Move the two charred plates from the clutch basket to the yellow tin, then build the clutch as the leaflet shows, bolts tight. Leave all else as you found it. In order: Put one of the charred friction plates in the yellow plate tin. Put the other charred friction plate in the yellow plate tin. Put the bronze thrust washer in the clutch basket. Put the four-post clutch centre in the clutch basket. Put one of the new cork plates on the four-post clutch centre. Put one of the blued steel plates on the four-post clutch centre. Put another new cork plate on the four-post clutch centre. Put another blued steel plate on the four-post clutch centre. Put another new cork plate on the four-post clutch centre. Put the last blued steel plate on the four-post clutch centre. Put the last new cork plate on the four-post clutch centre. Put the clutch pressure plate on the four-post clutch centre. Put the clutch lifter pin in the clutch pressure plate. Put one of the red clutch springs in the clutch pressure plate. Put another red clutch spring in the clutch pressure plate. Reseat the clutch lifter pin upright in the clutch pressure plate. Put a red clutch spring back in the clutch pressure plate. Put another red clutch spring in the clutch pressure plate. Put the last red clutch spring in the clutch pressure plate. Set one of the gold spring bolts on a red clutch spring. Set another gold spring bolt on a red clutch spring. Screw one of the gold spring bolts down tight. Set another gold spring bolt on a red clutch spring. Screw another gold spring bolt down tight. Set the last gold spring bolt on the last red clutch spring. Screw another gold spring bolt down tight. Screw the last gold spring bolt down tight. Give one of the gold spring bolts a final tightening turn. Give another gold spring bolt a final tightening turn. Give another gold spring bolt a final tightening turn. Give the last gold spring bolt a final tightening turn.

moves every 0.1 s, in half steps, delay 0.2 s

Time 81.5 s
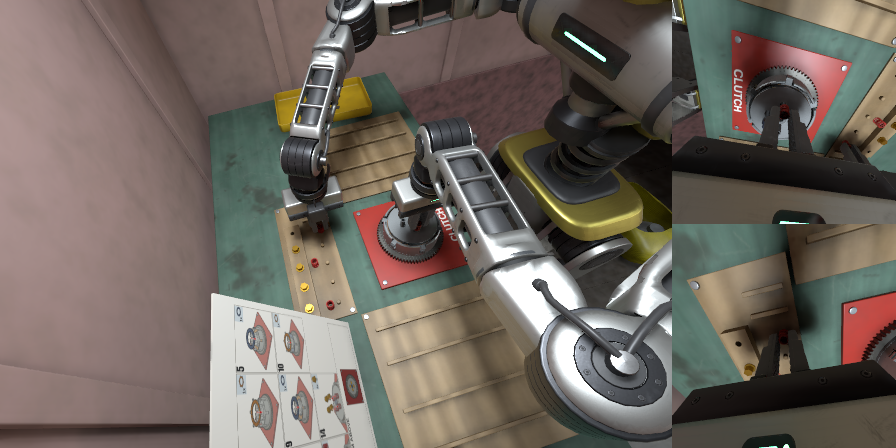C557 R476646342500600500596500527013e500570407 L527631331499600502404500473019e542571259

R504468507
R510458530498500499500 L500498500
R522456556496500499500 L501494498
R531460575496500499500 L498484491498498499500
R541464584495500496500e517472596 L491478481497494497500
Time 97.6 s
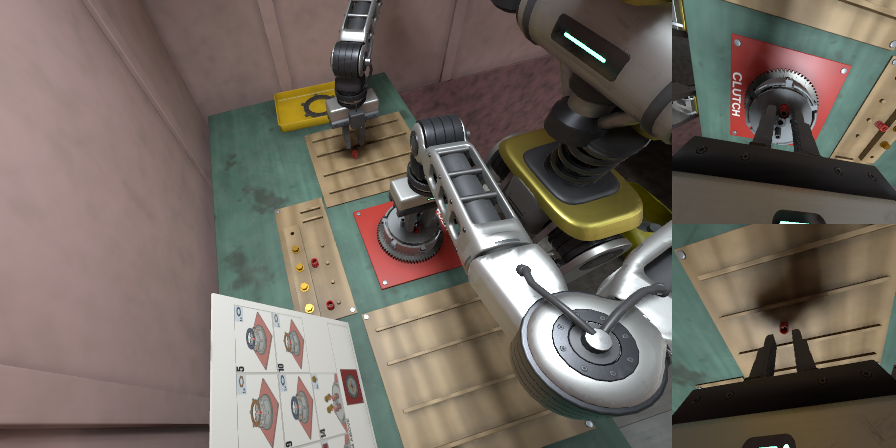C557 R498638399500600501596500527023e522560462 L527632331500600500404500473024e541571261

hold
L500500500500500500484
hold
hold
hold
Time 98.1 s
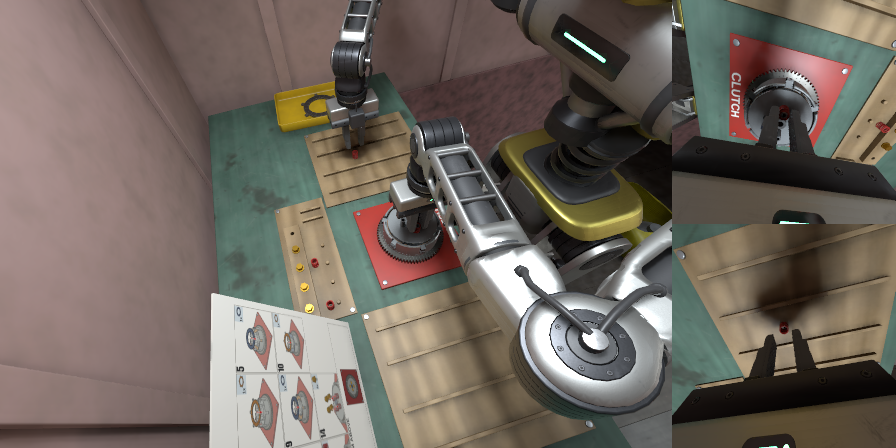C557 R498638399500600501596500527023e522560462 L527632331500600500404500473014e541571261

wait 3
L500498500
L500496500
L500492500
L500486500
L500478500e499482498
R502500499500500500489 L501472498e499480498
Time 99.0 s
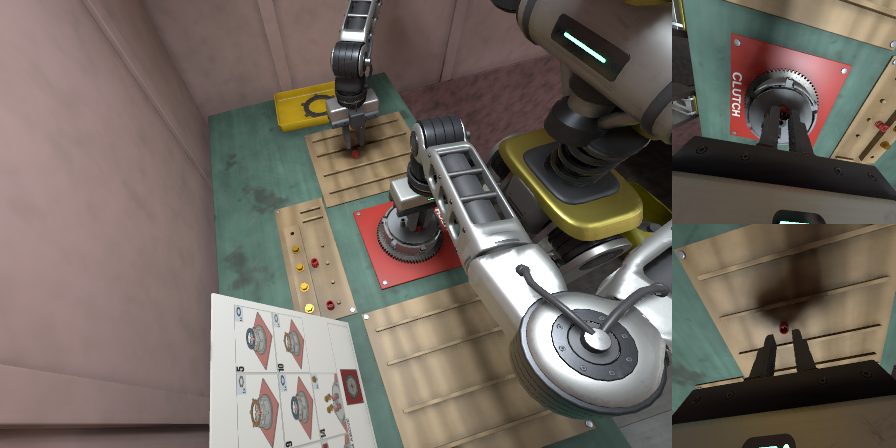C557 R498638398500600501596500527023e522560462 L527631331500600500404500473014e541570261

R508498488 L508474492e503480488
R517494469500502500500 L520480481e512488478
R532484445499504502500 L537484458
R546480424500506500500 L549490435
R552480411500506500500 L552498419
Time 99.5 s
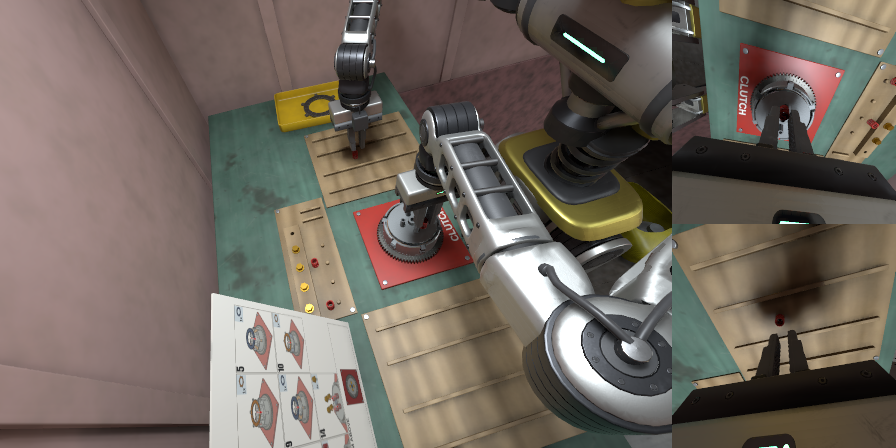C557 R502637392500600500597500525012e518559458 L531624327500600500404500473014e544566255

R553478405500506500500 L545502411
R555478405500508500500 L533506405
R557480406498508499500e451492399 L519506402
R556480403498506499500e460494391 L503508399
R553482405500506500500e467498387 L490508400
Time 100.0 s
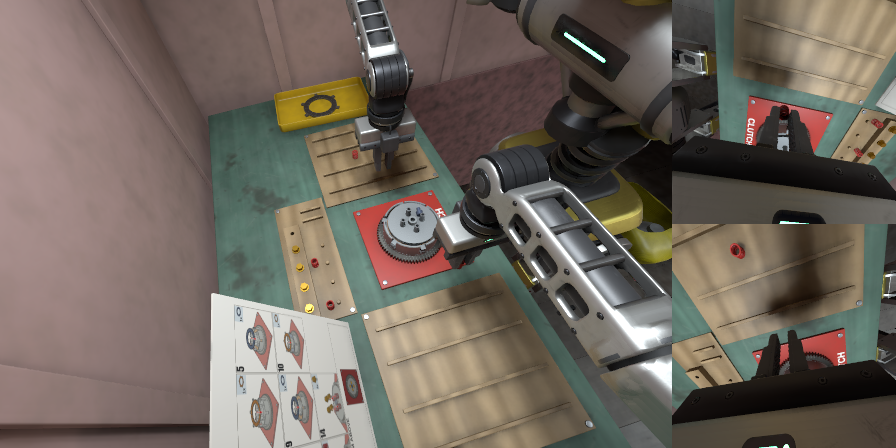C557 R517631367500600500598500519012e504559435 L542625302500600500404500473014e569565235

R551486413500508500500 L481508410
R544490425 L477508425
R530500450498504499500 L481506447
R516508473 L486502469
L493500488
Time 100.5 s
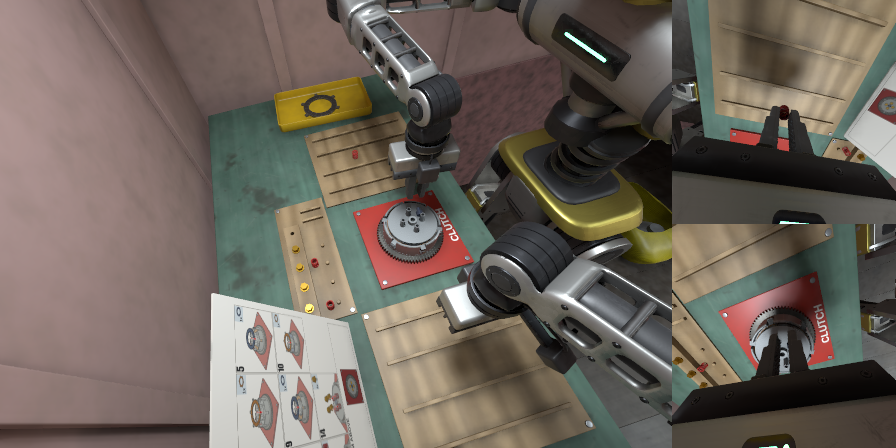C557 R529628345499600500599501514012e499560409 L538627280500600500404500473014e587563228

R501502498 L497500497
hold
hold
hold
R500508500
R500516500500498500500
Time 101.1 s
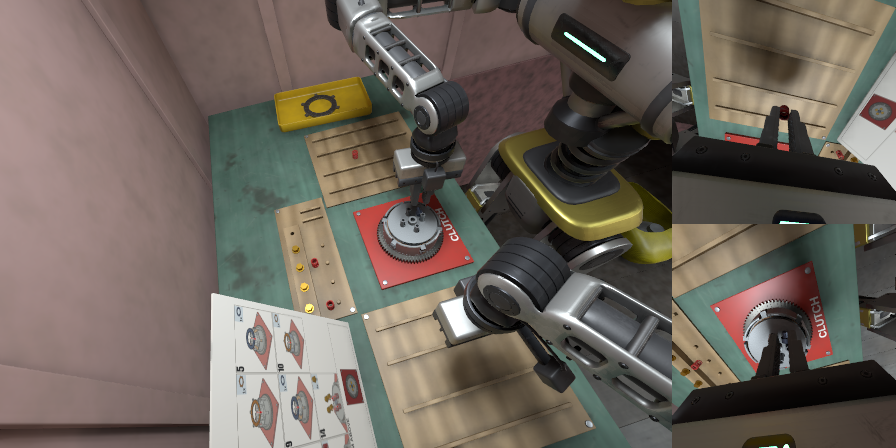C557 R530629344500600500599500513012e499560408 L537627278500600500404500473014e588563228

R500518500
R500518500
R500518500
R500516500
R500512500
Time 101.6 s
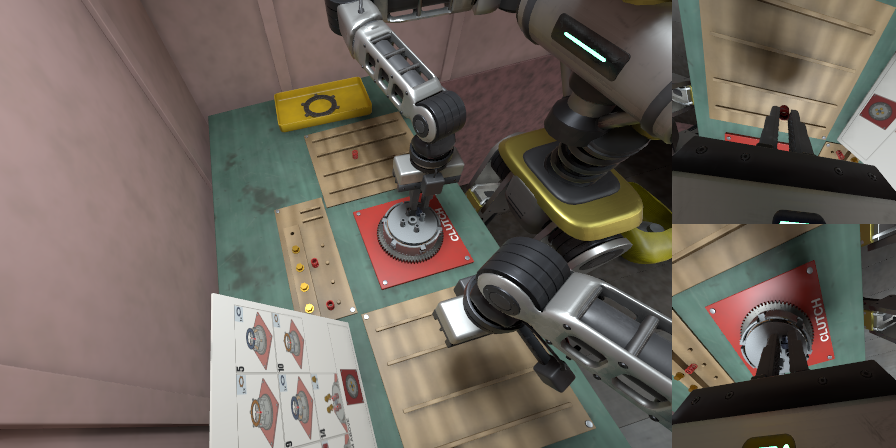C557 R530634344500600500599500514012e499563408 L537627278500600500404500473014e588563228

R500510500
hold
R500502500
R500500500500500500487
hold
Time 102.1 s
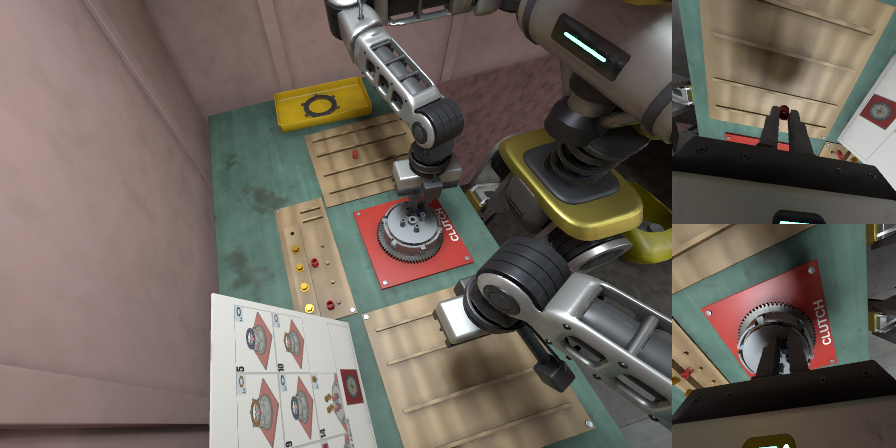C557 R530635344500600500599500514012e499564407 L537627278500600500404500473014e588563228

hold
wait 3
R500498500
R500496500
R499492502
R499486502
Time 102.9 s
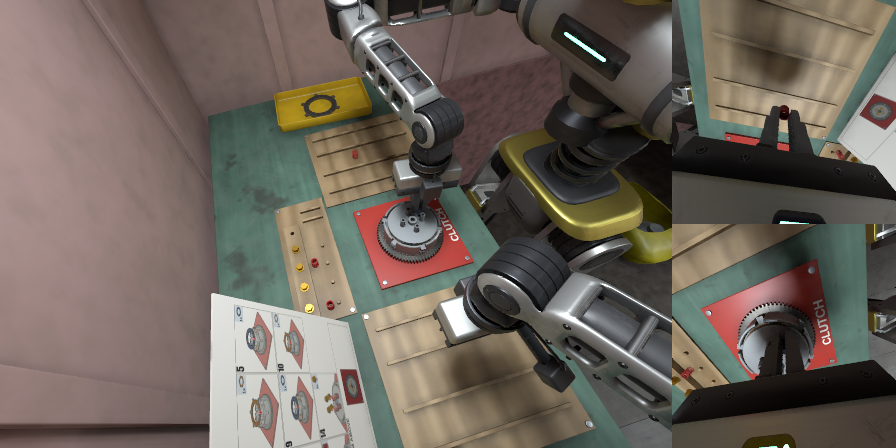C557 R530635344500600500599500514006e499564407 L537627278500600500404500473014e588563228

R500482500
R500478500
R498474501
R485474508
R470480519501498498500
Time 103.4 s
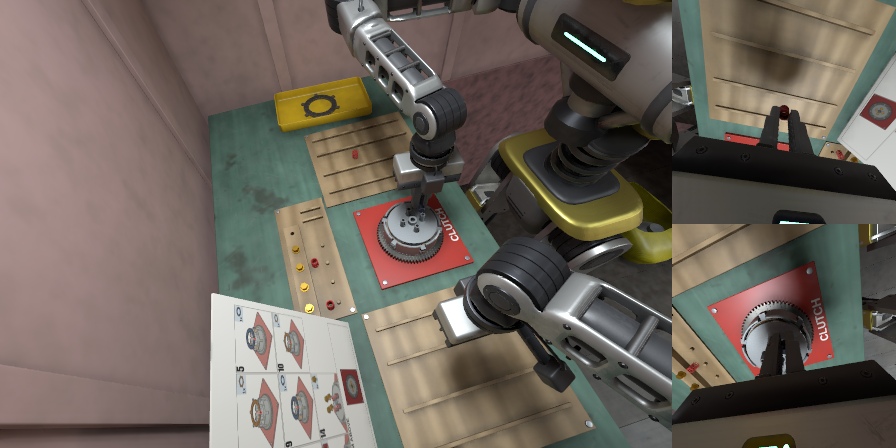C557 R529630344500600500599500514006e499561408 L537627278500600500404500473014e588563228

R445492534501496498500
R423504547500496500500
R411512552500496500500
R408518553500496500500
R410522554500494500500e516502556
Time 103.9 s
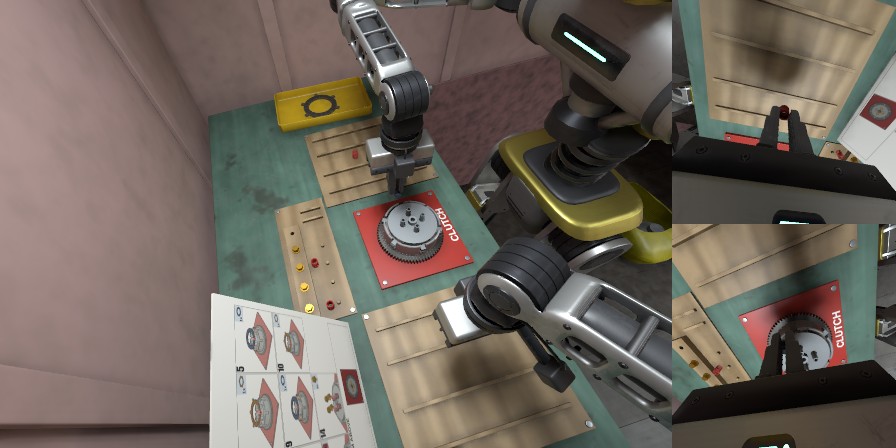C557 R513628354500600500599500517006e501559424 L537627278500600500404500473014e588563228

R410524554e514498545
R411526552499496502500
R411528552501494502500
R413530553501494502500
R413530553500494500500
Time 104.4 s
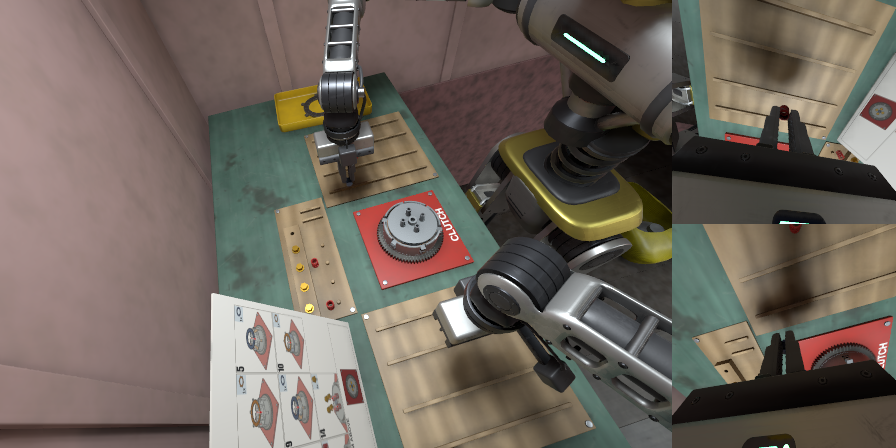C557 R486636370500600500598500522006e504561436 L537627278500600500404500473014e588563228

R413532553
R413532551499496502500
R424530543499494502500
R440528535
R463528521
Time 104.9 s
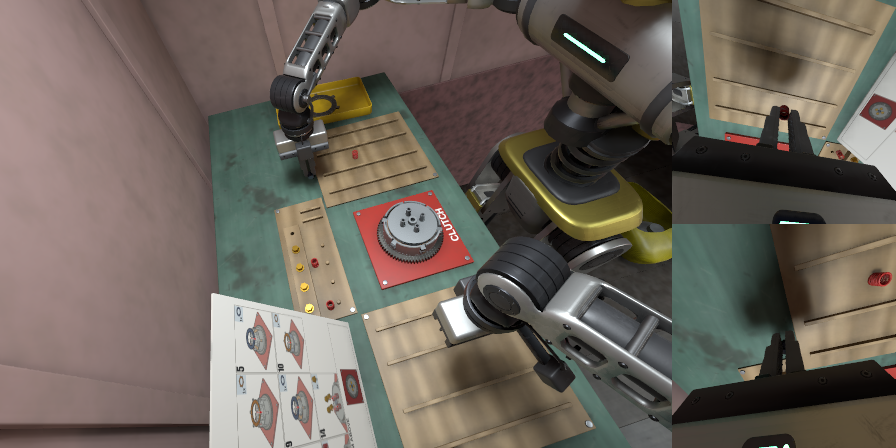C557 R465644383500600500597500526006e505565438 L537627278500600500404500473014e588563228

R483526510
R495518503
R500512500
R500506500
hold
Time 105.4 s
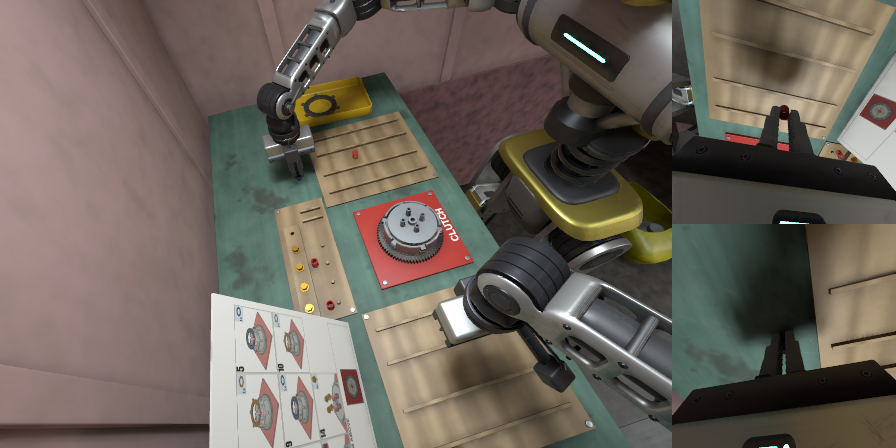C557 R460650386500600500596500527006e505569436 L537627278500600500404500473014e588563228

R500500500
R500500500500500500515
hold
hold
hold
hold
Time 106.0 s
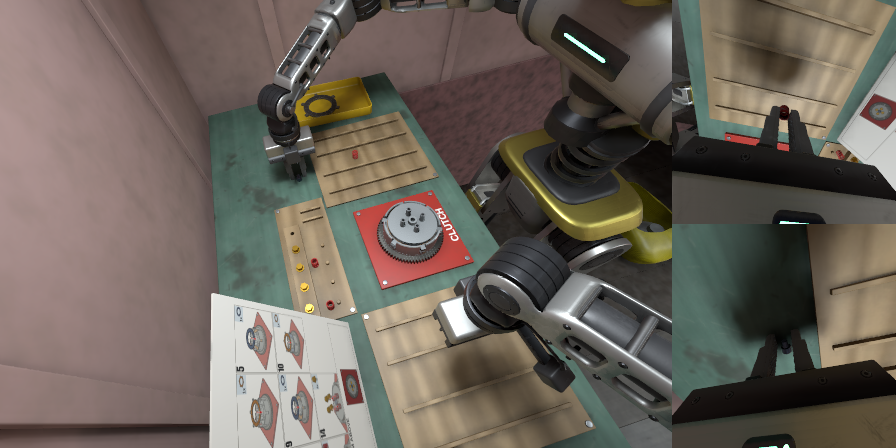C557 R460650386500600500596500527021e505569436 L537627278500600500404500473014e588563228

hold
R500498500
R500488500
R500478500
R500470500
R500470500
R500478500
R500488500
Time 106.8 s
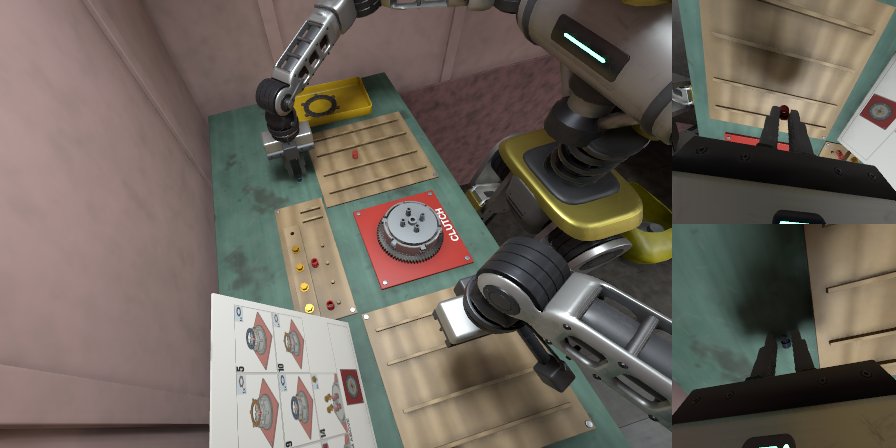C557 R460644386500600500596500527021e505566437 L537627278500600500404500473014e588563228

R500496500
hold
hold
R501500498508498502500
R501498496515500504500
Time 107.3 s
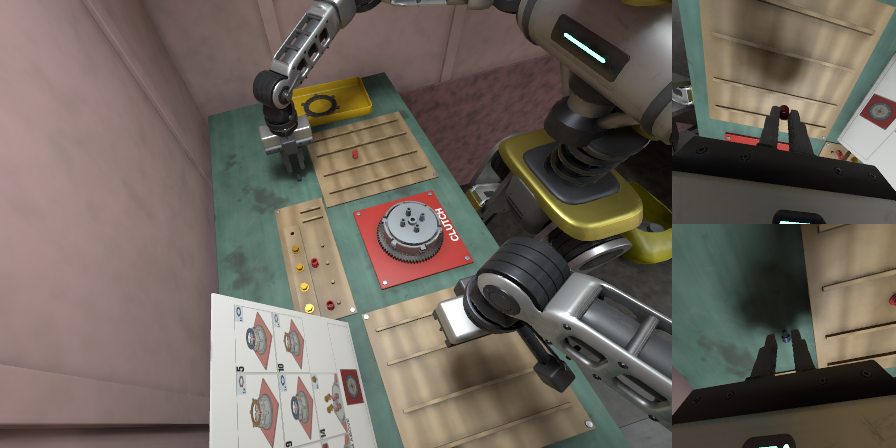C557 R460643386500600500596500527021e505565437 L537627278500600500404500473014e588563228

R502498494519500505500
R502498494523500506500
R502496492529500508500
R502496492535500510500
R502494492537500510500e486488440
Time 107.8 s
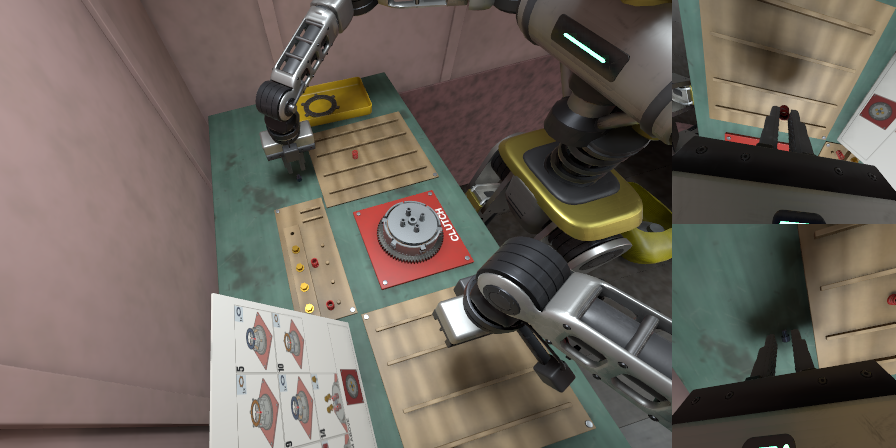C557 R460642384495598520596500527021e502564429 L537627278500600500404500473014e588563228

R502492492537500510500e487490434 Le500496500
R502492492537500510500
R503494490535500510500 L500500500
R503496490535500510500
R504494493533500509500
